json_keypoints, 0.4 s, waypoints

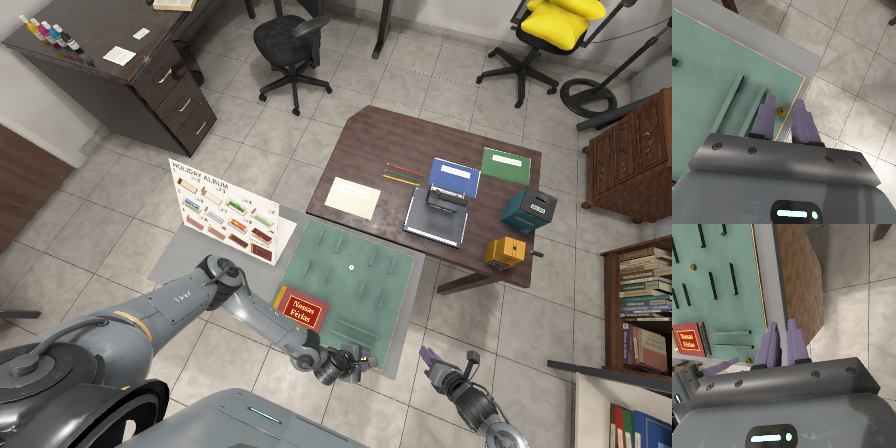R 230 -272 103, 37 36 -86, 5 -93 -37, 14. L 140 -109 56, 15 -52 -84, -96 -27 0, 26. Base. Camera 212 20 979, 34 13 -93, 35 -94 0
{"right": {"points": [185.6, -315.3, 205.6, 229.7, -256.8, 109.1, 231.3, -288.2, 96.7]}, "left": {"points": [122.7, -46.4, 157.2, 118.2, -115.0, 56.2, 162.4, -102.6, 56.2]}, "base": [0.0, 0.0, 0.000]}

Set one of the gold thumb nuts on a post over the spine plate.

{"right": {"points": [185.8, -315.5, 205.7, 229.8, -256.8, 109.2, 231.3, -288.2, 96.8]}, "left": {"points": [123.1, -46.6, 130.0, 118.6, -115.2, 29.0, 162.8, -102.7, 29.0]}, "base": [0.0, 0.1, 0.000]}
